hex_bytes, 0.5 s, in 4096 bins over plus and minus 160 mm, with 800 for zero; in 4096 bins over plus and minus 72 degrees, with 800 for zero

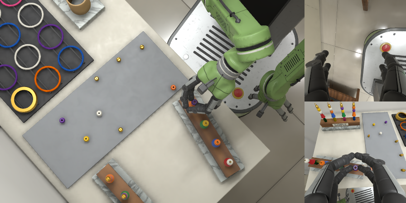R 97 1218 171, -48 77 -42, -65 0 76, 0, tips 18 -7 146, 18 6 146, -18 13 147, -18 -13 147. L 427 1753 246, 18 98 -11, -79 20 57, 126, tips 18 74 147, 18 -74 147, -18 -74 147, -18 74 147. Base. Camera 2146, 0 99 14, 100 0 0

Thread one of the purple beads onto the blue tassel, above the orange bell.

6FC80292F800800800FFF800800800800800800800800800800800800800800800800800800000800800800800800800800800800800800800800800800
